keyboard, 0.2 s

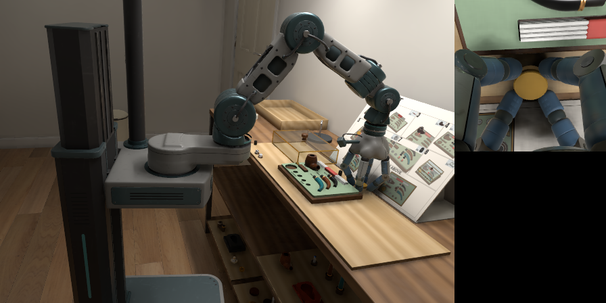R 432 445 920, -1 100 0, 53 0 85, 32, tips 0 -25 158, 26 0 158, 0 26 158, -26 0 157. Base. Camera 474, 2 37 93, 100 -6 0

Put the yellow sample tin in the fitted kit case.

> a1 r13 x15
